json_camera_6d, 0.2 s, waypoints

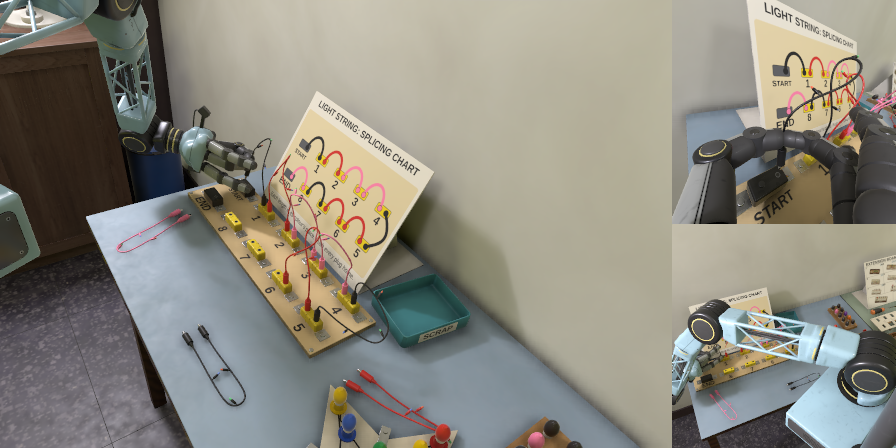R -208 -155 1225, 96 25 12, -1 46 -89, 0, tips 0 -11 158, 30 94 177, 0 6 160, -30 95 176. Base. Camera 751, 9 -79 -61
{"arm": {"position": [-0.208, -0.155, 1.225], "rotation": [0.281, -0.852, -0.441, -0.007, 0.458, -0.889], "gripper": 0.000, "thumb": [0.000, -0.011, 0.158], "index": [0.030, 0.094, 0.177], "middle": [0.000, 0.006, 0.160], "ring": [-0.030, 0.095, 0.176]}, "base": [0.000, 0.000, 0.000]}

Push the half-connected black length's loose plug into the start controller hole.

{"arm": {"position": [-0.208, -0.152, 1.230], "rotation": [0.261, -0.854, -0.450, -0.003, 0.465, -0.885], "gripper": 0.000, "thumb": [0.000, 0.006, 0.146], "index": [0.030, 0.094, 0.177], "middle": [0.000, -0.021, 0.140], "ring": [-0.030, 0.095, 0.176]}, "base": [0.000, 0.000, 0.000]}
